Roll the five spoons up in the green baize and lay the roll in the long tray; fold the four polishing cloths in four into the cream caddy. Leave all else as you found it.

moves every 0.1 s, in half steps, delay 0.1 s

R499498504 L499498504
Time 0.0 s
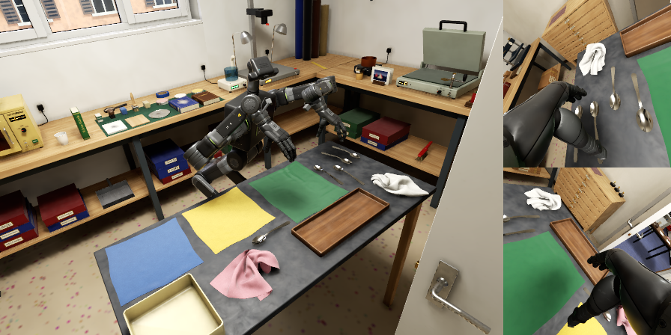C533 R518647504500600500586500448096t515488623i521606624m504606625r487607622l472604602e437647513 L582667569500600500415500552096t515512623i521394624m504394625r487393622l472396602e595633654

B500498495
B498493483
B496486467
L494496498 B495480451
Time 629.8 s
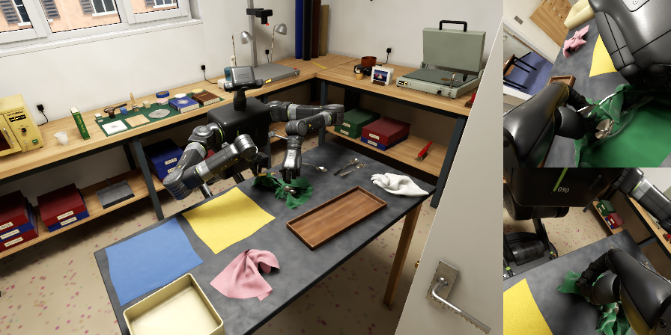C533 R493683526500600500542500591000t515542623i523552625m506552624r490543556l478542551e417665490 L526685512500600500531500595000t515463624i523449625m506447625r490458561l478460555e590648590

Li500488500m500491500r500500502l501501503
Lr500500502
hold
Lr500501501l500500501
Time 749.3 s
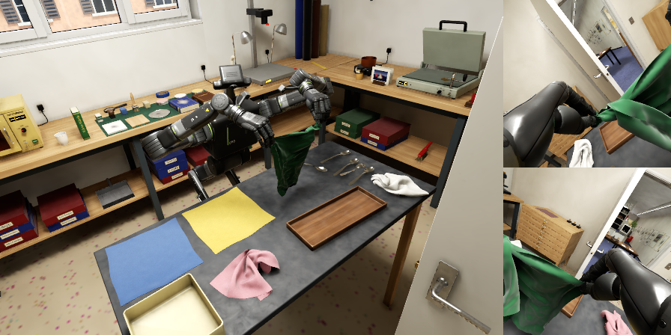C533 R509626492545588488565458437000t513544625i522550625m505550625r488548622l472549609e401630506 L560627529518587454469549581000t517460625i523448626m506453625r487453622l473451609e584629632

hold
hold
hold
hold
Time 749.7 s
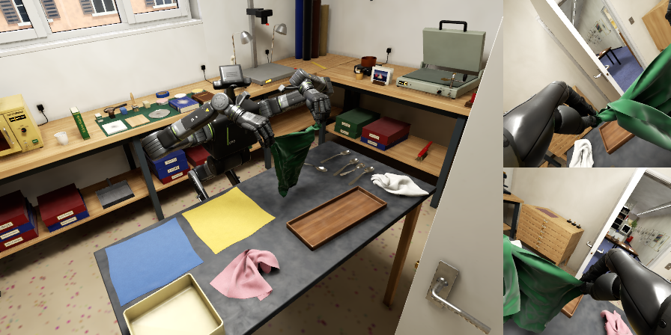C533 R509626492545588488565458437000t513544625i522550625m505550625r488548622l472549609e401630506 L560627529518587454469549581000t517460625i523448626m506453625r487453622l473451609e584629632

hold
hold
hold
hold
hold
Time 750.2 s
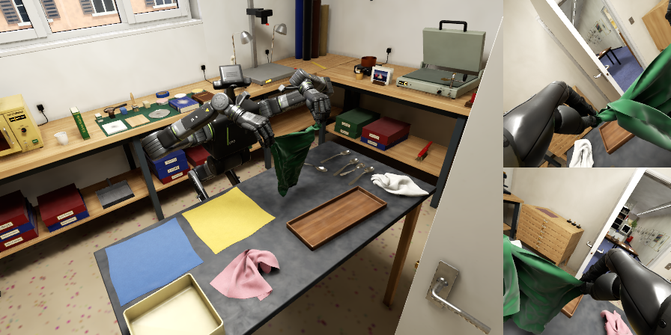C533 R509626492545588488565458437000t513544625i522550625m505550625r488548622l472549609e401630506 L560627529518587454469549581000t517460625i523448626m506453625r487453622l473451609e584629632

hold
hold
R500492504 L497504501499500504500
R503486508496500499500 L494510500499502508500
R507474515494500498500 L491524496501506513500
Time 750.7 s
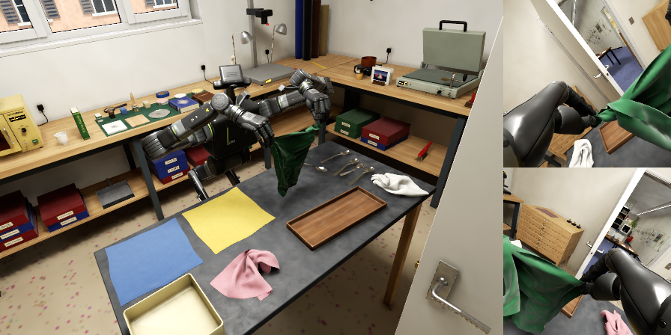C533 R509626493545588487565458437000t513544625i522550625m505550625r488548622l472549609e401629506 L560627529517587454469549581000t517460625i523448626m506453625r487453622l473451609e584630632

R511466521493502495500 L487534495501510520500
R515456527491502495500 L484548492501512526500
R519452529489502494500 L480554490499514530500
R518448530488502493500e520468510 L478558490501514530500e513540505
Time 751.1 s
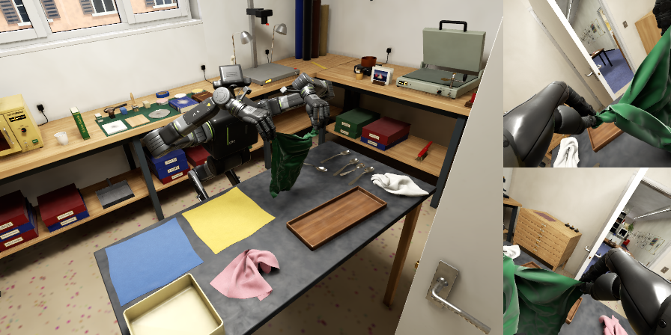C533 R512619496548586483563453439000t513544625i522550625m505550625r488548622l472549609e405625507 L556635527501589454467544584000t517460625i523448626m506453625r487453622l473451609e587636632

R517448530488502493500 L478556490501512530500e511538506
R515452529489502494500 L480552490499510530500e509536505
R512460524491502495500 L484546492499508525500
R511470517493500495500 L487534495501506520500
